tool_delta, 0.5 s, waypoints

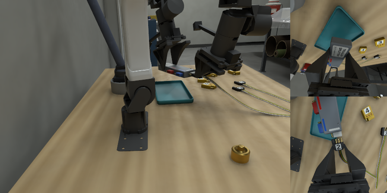R 164 180 637, -15 94 29, 88 -1 48, 31. L 78 190 781, 17 93 -33, 88 1 48, 48. Camera 282, -2 37 93, 100 5 0

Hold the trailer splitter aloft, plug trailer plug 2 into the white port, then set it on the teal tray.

R503500502501499500495 L498500501500499500490
